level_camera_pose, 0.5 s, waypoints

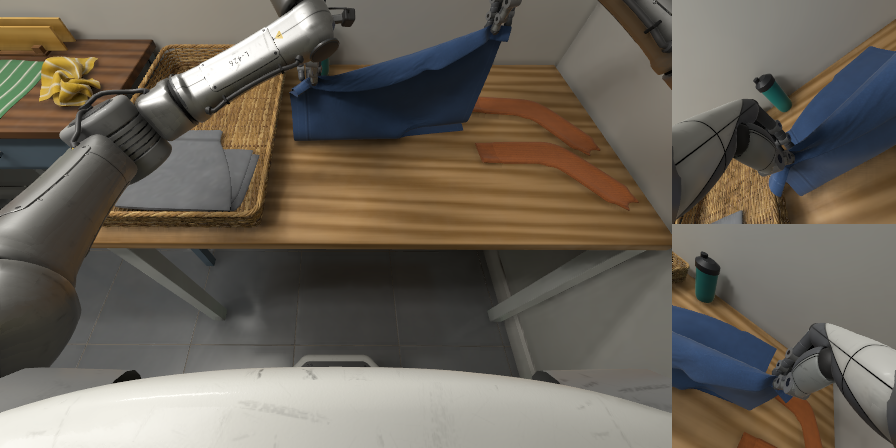R 323 286 655, 0 100 1, -3 -1 100, 0, tips 17 40 135, 26 54 136, 10 56 136, -11 52 132. L -51 385 633, 0 100 0, 3 0 -100, 0, tips 17 -42 134, 25 -58 136, 6 -58 136, -11 -51 131. Base. Head 0 58. Camera 1346, 0 85 52, 100 0 0
R581571414500600501497499600000t500500500i500500500m500500500r500500500 L487596408500600500503500400000t500500500i500500500m500500500r500500500 B500500500 E500500

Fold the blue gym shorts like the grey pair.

R582572405499600501496499600000t506544476i493475487m496487493 L488596400500600500503500400000t505461478i494526487m499514492 B532500503
